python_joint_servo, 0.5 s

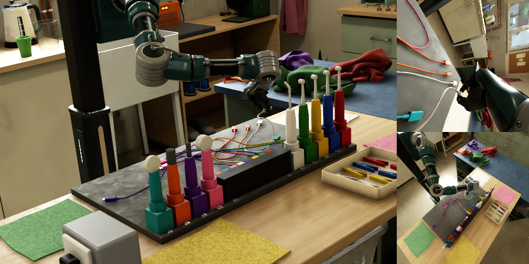R joints -48 50 47 93 113 -83 -137, 276 -479 100, 53 6 -84, -7 100 3, 1, tips 15 37 124, 16 60 125, 7 46 63, -10 43 55, -22 42 50. Torso joints 783. Base. Camera -936 -1890 710, 53 78 -34, 81 -58 -8
arm.servo_j([-0.836, 0.871, 0.827, 1.622, 1.970, -1.441, -2.389])
arm.gripper.move(0.001)
arm.move_thumb(0.015, 0.037, 0.124)
arm.move_index(0.016, 0.060, 0.125)
arm.move_middle(0.007, 0.046, 0.063)
arm.move_ring(-0.010, 0.043, 0.055)
arm.move_little(-0.022, 0.042, 0.050)
torso.move(0.783)
base.move(0.000, 0.000, 0.000)

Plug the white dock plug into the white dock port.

arm.servo_j([-0.869, 0.643, 0.991, 1.727, 1.826, -1.318, -2.150])
arm.gripper.move(0.000)
arm.move_thumb(0.016, 0.045, 0.122)
arm.move_index(0.017, 0.052, 0.123)
arm.move_ring(-0.011, 0.043, 0.056)
